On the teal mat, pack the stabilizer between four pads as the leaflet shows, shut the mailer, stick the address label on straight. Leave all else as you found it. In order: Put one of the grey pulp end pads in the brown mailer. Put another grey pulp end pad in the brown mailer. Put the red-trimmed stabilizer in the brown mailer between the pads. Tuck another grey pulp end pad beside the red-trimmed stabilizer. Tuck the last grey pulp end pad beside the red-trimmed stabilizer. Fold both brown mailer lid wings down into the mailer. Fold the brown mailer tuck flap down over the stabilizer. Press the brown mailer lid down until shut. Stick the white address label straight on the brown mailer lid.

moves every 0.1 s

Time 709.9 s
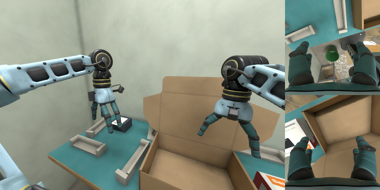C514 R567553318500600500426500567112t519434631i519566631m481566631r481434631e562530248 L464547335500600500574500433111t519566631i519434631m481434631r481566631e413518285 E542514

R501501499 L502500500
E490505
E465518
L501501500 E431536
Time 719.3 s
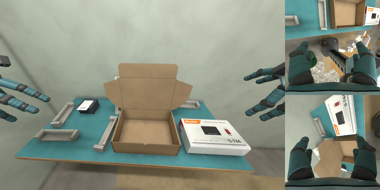C535 R588543312502587550462547420112t519434631i519566631m481566631r481434631e625542239 L420546302550585517586452484111t519566631i519434631m481434631r481566631e386520219 E503534

L557483545516493437500e470547515
L552472550511488432500e472550521
L543468555502482430500
L533474561491478431500
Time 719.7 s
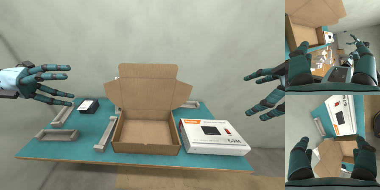C535 R588543312502587550462547420112t519434631i519566631m481566631r481434631e625542239 L438539316589533531540411480111t519566631i519434631m481434631r481566631e376536226 E503534

L528491566478475435500
L529516569464475443500
L535544566450477454500
L545569556439481467500e504541555
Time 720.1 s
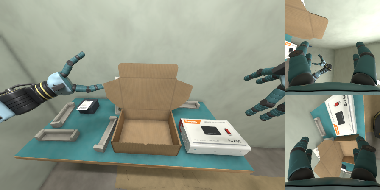C535 R588543312503587550462547420112t519434631i519566631m481566631r481434631e625542239 L450537343577479560463408515111t519566631i519434631m481434631r481566631e372554242 E503534

L551588539432486479500e510531554
L538591528430485487500e513521548
L512587522429481491500e513510540
L487576517431475493500
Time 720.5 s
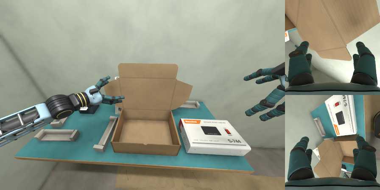C535 R588543312503587550462547420112t519434631i519566631m481566631r481434631e625542238 L461568357562521576437455564111t519566631i519434631m481434631r481566631e376563259 E503534

L475564506435472495500
L475554492438472498500
L478544479443474500500
L482533469447477503500
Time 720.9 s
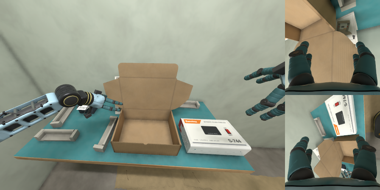C535 R588542312503587550462547420112t519434631i519566631m481566631r481434631e625542239 L454587357544565561418502557111t519566631i519434631m481434631r481566631e380563268 E503534

L485523464452480505500
L487513462458484506500
L489506463464487507500
L490501467470490507500
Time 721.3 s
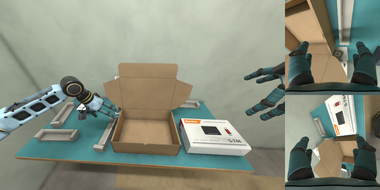C535 R588542312502587550462547420112t519434631i519566631m481566631r481434631e625542239 L448596343529593521406523526111t519566631i519434631m481434631r481566631e384562274 E503534

L492498472476493507500
L494497479482495506500
L496497486488497504500
L498498492493498502500
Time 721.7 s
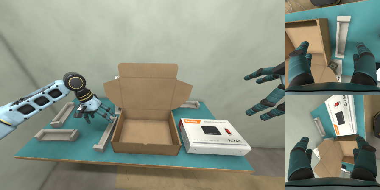C535 R588542312502587550462547420112t519434631i519566631m481566631r481434631e625542239 L445595335522598501403522514111t519566631i519434631m481434631r481566631e386561277 E503534

L499500496
hold
hold
hold
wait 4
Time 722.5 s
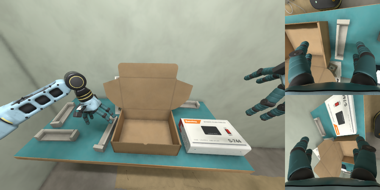C535 R588542312502587550462547420112t519434631i519566631m481566631r481434631e625542239 L445595333521598497403521512111t519566631i519434631m481434631r481566631e386561278 E503534

L495520498t500493500i500507500m500507500r500493500
L492540499t500488500i500512500m500512500r500488500
L489555499t500488500i500512500m500512500r500488500e492512487
L489556500t500489500i500511500m500511500r500489500e495511491
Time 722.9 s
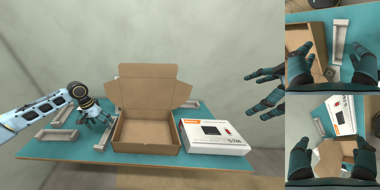C535 R588542312502587550462547420112t519434631i519566631m481566631r481434631e625542239 L443606333521598497403521512095t519555631i519444631m481444631r481556631e385564276 E503534

L492540499t500489500i500511500m500511500r500489500
Lt500489500i500511500m500511500r500489500
L498506499501500501500t500489500i500511500m500511500r500489500
Lt500489500i500511500m500511500r500489500
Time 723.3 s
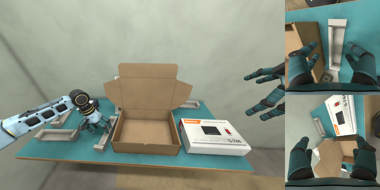C535 R588542312502587550462547420112t519434631i519566631m481566631r481434631e625542239 L441616334521598498403521512067t519541631i519457631m481457631r481543631e384566274 E503534

Lt500489500i500511500m500511500r500489500
Lt500488500i500511500m500511500r500489500
Lt500488500i500512500m500512500r500488500
Lt500494500i500512500m500512500r500488500
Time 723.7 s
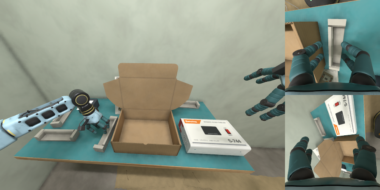C535 R588542312502587550462547420112t519434631i519566631m481566631r481434631e625542239 L441616334520598498403520512044t519528632i519468632m481468632r481532632e384566274 E503534

Lt500495500i500506500m500506500r500494500
Lt500499499
L502506499t500490498i500511497m500511497r500489497
L507521499500501500500t500496499i500506498m500506498r500494498
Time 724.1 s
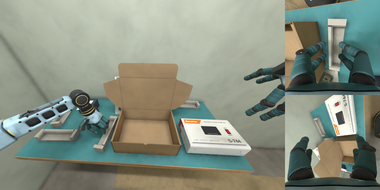C535 R588542312502587550462547420112t519434631i519566631m481566631r481434631e625542239 L441617334520598498403520512026t519521630i519478631m481478631r481522631e384566274 E503534

L510533499t500500501i500501500m500501500r500499500
L511537499t500504501i500497501m500497501r500503501
L509535499500500499500
L507531498
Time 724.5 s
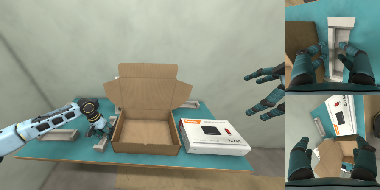C535 R588542312502587550462547420112t519434631i519566631m481566631r481434631e625542239 L445629334521598497403521513029t519523631i519477631m481477631r481523631e386570275 E503534

L505525498
L503515498
hold
hold
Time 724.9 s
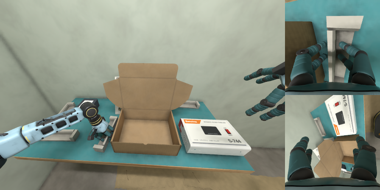C535 R588542312502587550462547420112t519434631i519566631m481566631r481434631e625542239 L446634333521598497403521513029t519523631i519477631m481477631r481523631e386572276 E503534

hold
Lt500496500i500503500m500503500r500497500
Lt500495500i500505500m500505500r500495500
Lt500495500
Lt500495500i500505500m500505500r500495500
